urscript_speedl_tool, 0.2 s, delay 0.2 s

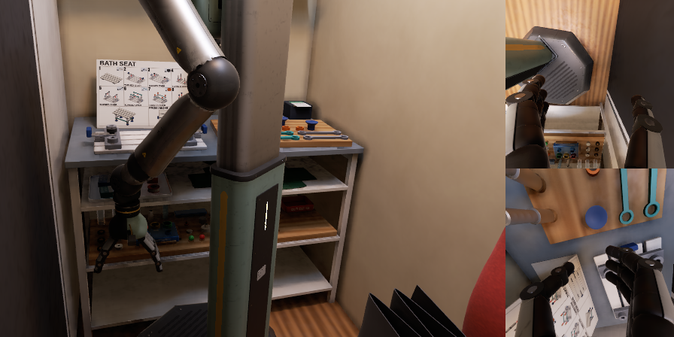R -147 314 1735, 1 100 1, 8 1 -100, 48, tips 0 -33 145, 23 32 147, 0 32 147, -23 32 146. L -278 629 921, -1 100 -2, -96 -2 -29, 126, tips 0 76 145, 23 -74 147, 0 -74 147, -23 -74 147. Base. Camera 1301, 2 35 94, 100 -6 0

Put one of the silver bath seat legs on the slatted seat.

speedl(in_tool([0.193, -0.125, -0.039, -0.01, -0.01, -1.32]), a=5) # right
rq_move(158) # right
set_thumb([0.000, 0.000, 0.000]) # right
set_index([0.000, 0.000, 0.000]) # right
set_middle([0.000, 0.000, 0.000]) # right
set_ring([0.000, 0.000, 0.000]) # right
speedl(in_tool([0.001, -0.001, 0.000, 0.00, 0.00, 0.00]), a=5) # left
rq_move(0) # left
set_thumb([0.000, 0.000, 0.000]) # left
set_index([0.000, 0.000, 0.000]) # left
set_middle([0.000, 0.000, 0.000]) # left
set_ring([0.000, 0.000, 0.000]) # left
set_base([0.000, 0.000, 0.00])
